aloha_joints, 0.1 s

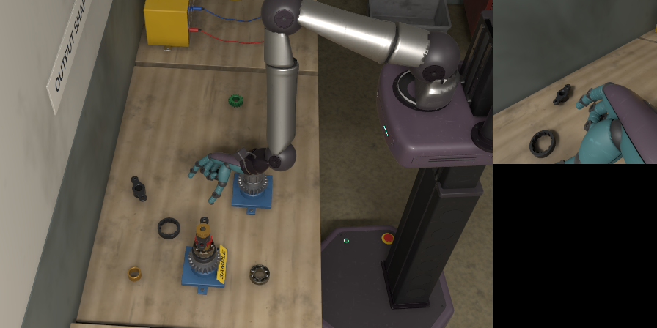R joints 11 77 24 107 24 -65 34, 589 56 133, 61 36 -71, 51 -86 0, 57, tips 15 -2 124, 15 96 125, 6 44 74, -10 40 66, -21 39 59. Torso joints 915. Base. Camera 576 1091 1536, -6 -62 -78, -100 7 2
[0.199, 1.338, 0.423, 1.861, 0.413, -1.131, 0.585, 0.59, 0.015, -0.002, 0.124, 0.015, 0.096, 0.125, 0.006, 0.044, 0.074, -0.010, 0.040, 0.066, -0.021, 0.039, 0.059, 0.915, 0.000, 0.000, 0.000]

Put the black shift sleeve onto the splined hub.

[0.177, 1.505, 0.383, 1.646, 0.287, -1.072, 0.619, 0.59, 0.015, -0.002, 0.124, 0.015, 0.096, 0.125, 0.006, 0.044, 0.073, -0.010, 0.040, 0.065, -0.021, 0.039, 0.059, 0.915, 0.000, 0.000, 0.000]
